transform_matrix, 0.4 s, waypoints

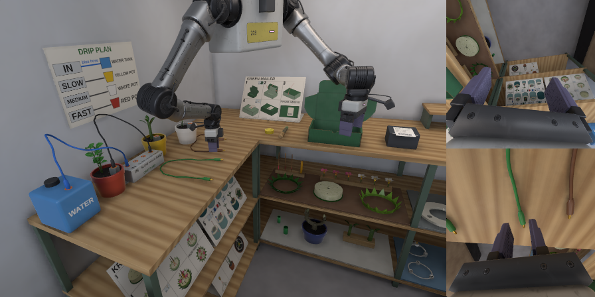R -49 -199 71, 0 0 -100, -57 82 0, 30. L 478 -10 221, 0 0 -100, 0 -100 0, 94. Camera 755 -914 551, -66 63 -41, 71 70 -6
right matrix: -0.824 -0.566 0.000 -0.049 -0.566 0.824 0.000 -0.199 0.000 0.000 -1.000 0.071; gripper: 0.030
left matrix: 1.000 0.001 -0.001 0.478 0.001 -1.000 0.000 -0.010 -0.001 0.000 -1.000 0.221; gripper: 0.094

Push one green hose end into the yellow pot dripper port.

right matrix: -0.824 -0.566 0.000 -0.049 -0.566 0.824 0.000 -0.200 0.000 0.000 -1.000 0.060
left matrix: 1.000 0.002 0.000 0.478 0.002 -1.000 0.000 -0.010 0.000 0.000 -1.000 0.221
